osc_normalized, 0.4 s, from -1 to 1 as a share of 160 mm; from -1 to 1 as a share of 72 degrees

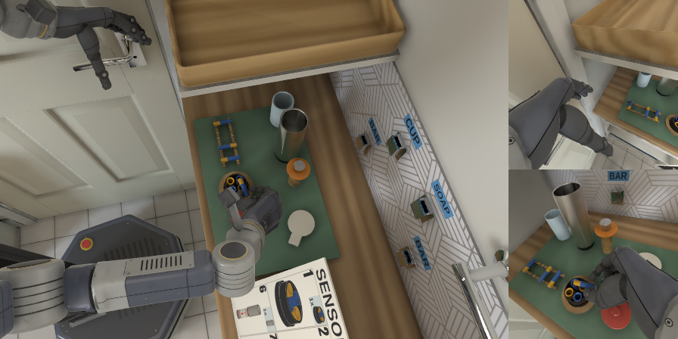R 498 -40 54, -14 68 -72, 99 5 -15, 6, tips 15 32 124, 16 62 125, 6 44 74, -10 40 66, -21 39 59. L 354 226 241, 27 -34 -90, -77 -63 1, 96, tips 15 12 123, 21 -106 124, 4 -106 125, -13 -107 122, -28 -104 102. Base. Camera 410 -261 786, 15 34 -93, 93 -36 2

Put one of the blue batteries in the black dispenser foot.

[-0.004, 0.016, -0.038, -0.001, 0.003, 0.010, 0.87, 0.000, 0.000, 0.000, 0.000, 0.000, 0.000, 0.000, 0.000, 0.000, 0.000, 0.000, 0.000, 0.000, 0.000, 0.000, 0.000, 0.000, 0.000, 0.000, 0.000, 0.000, -1.00, 0.000, 0.000, 0.000, 0.000, 0.000, 0.000, 0.000, 0.000, 0.000, 0.000, 0.000, 0.000, 0.000, 0.000, 0.000, 0.000, 0.000, 0.000]
